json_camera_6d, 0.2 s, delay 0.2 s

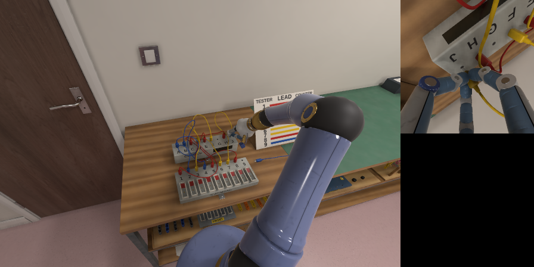R 160 0 886, -39 25 89, -58 -81 -3, 4, tips 0 -6 144, 12 4 145, -11 4 145. Base. Head -15 44. Camera 1509, 0 -72 -69
{"arm": {"position": [0.160, 0.000, 0.886], "rotation": [-0.713, 0.530, -0.458, -0.585, -0.811, -0.028], "gripper": 0.004, "thumb": [0.000, -0.006, 0.144], "index": [0.012, 0.004, 0.145], "middle": [-0.011, 0.004, 0.145]}, "base": [0.000, 0.000, 0.000], "head": [-0.263, 0.765]}

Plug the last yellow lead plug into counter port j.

{"arm": {"position": [0.159, 0.006, 0.895], "rotation": [-0.714, 0.527, -0.461, -0.583, -0.812, -0.025], "gripper": 0.014, "thumb": [0.000, 0.002, 0.140], "index": [-0.021, -0.005, 0.121], "middle": [0.020, -0.006, 0.122]}, "base": [0.000, 0.000, 0.000], "head": [-0.262, 0.765]}
